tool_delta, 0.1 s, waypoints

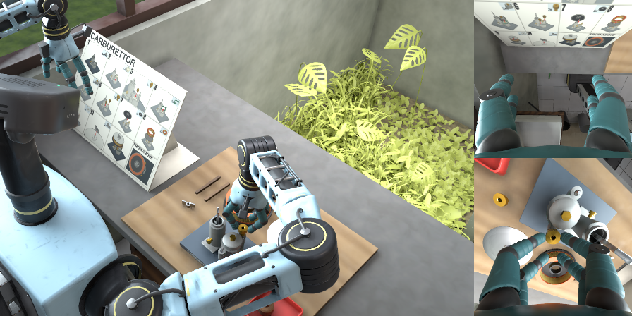R 59 951 784, -6 100 0, -98 -6 21, 20, tips 19 -18 131, 19 18 131, -19 14 131, -19 -14 130. L -393 780 1078, 0 100 0, 73 0 -69, 112, tips 19 66 131, 19 -66 131, -19 -66 131, -19 66 131. Base. Camera 1054, 3 69 72, 100 -4 0

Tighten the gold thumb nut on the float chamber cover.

R504489500500496569482t500512495i500481492m500482491r500517492 L500501500500500500500 B500500500
